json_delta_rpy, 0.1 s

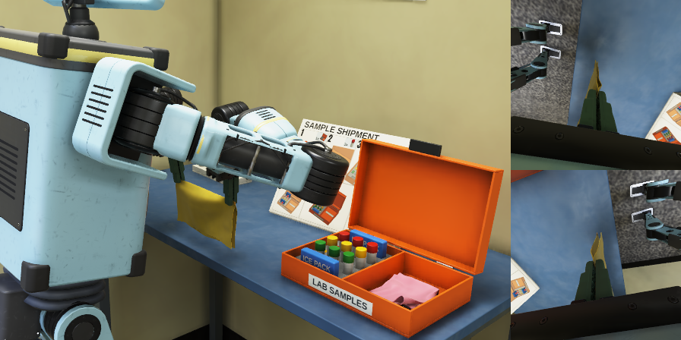R 340 -88 154, 12 14 -98, -99 2 -11, 2. L 341 134 154, 10 -13 -99, 99 0 11, 2. Base. Camera -538 -1158 636, 64 72 -28, 75 -66 2

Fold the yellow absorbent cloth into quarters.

{"right": {"position": {"x": -7.2, "y": -10.4, "z": -0.5}, "rotation": {"roll": -0.3, "pitch": -0.6, "yaw": -0.1}}, "left": {"position": {"x": -6.6, "y": -9.3, "z": 0.4}, "rotation": {"roll": 0.0, "pitch": -0.3, "yaw": 0.0}}}
